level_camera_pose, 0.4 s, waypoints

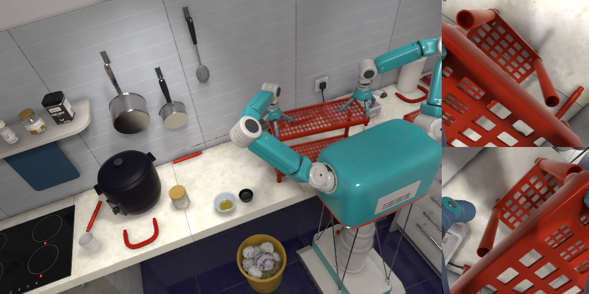R 497 990 1142, 0 100 0, -99 0 -13, 126, tips 0 -52 122, 72 0 122, 0 100 105, -79 0 119. L 84 989 1086, 0 100 -1, -99 0 -13, 126, tips 0 98 105, 72 0 122, 0 -101 104, -78 0 120. Base. Camera 1297, -12 70 71, 99 17 0
R624748536500600500401500487126t500500500i500500500m500500500r500500500 L521747522500600499401500487126t500500500i500500500m500500500r500500500 B500500500

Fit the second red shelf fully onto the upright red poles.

R623750533499600500401500487126i490500503m500501499r507500503 L520750519500600499401500487126i492500502m500501501r508500503
